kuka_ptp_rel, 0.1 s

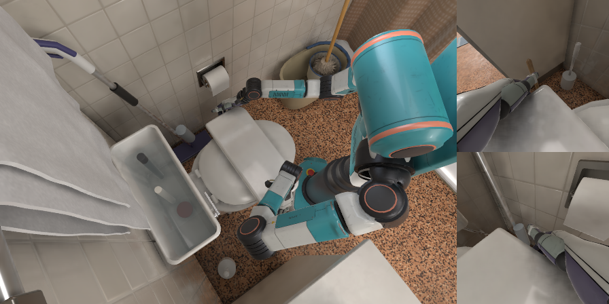R joints 15 22 -10 89 32 -52 49, 547 -200 11, 4 61 -79, 85 -44 -29, 0, tips 65 96 79, 23 84 109, 5 88 115, -13 82 110, -32 72 95. L joints 69 25 -127 116 -134 91 65, 278 148 4, 41 -2 -91, 55 -79 27, 0, tips 65 -96 80, 23 -84 109, 5 -87 116, -13 -83 110, -32 -73 96. Torso joints 195. Camera 426 351 1177, 6 -32 -95, -98 -20 0

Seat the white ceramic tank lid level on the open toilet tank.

R: PTP_REL {A1 -0.20, A2 -0.11, A3 -0.03, A4 0.21, A5 -0.23, A6 0.01, A7 0.14}
R: SET_thumb({thumb_x -1.5, thumb_y 0.5, thumb_z 0.0})
R: SET_index({index_x 0.0, index_y -2.4, index_z -0.5})
R: SET_middle({middle_x 0.0, middle_y -2.3, middle_z -0.5})
R: SET_ring({ring_x 0.5, ring_y -2.4, ring_z -0.5})
R: SET_little({little_x 0.5, little_y -1.3, little_z -0.8})
L: PTP_REL {A1 0.01, A2 -0.17, A3 0.15, A4 -0.25, A5 0.17, A6 -0.01, A7 -0.15}
L: SET_thumb({thumb_x -1.0, thumb_y 0.0, thumb_z 0.0})
L: SET_index({index_x 0.0, index_y 2.7, index_z -0.8})
L: SET_middle({middle_x 0.0, middle_y 2.3, middle_z -0.5})
L: SET_ring({ring_x 0.0, ring_y 2.4, ring_z -0.5})
L: SET_little({little_x -0.1, little_y 1.5, little_z -0.4})
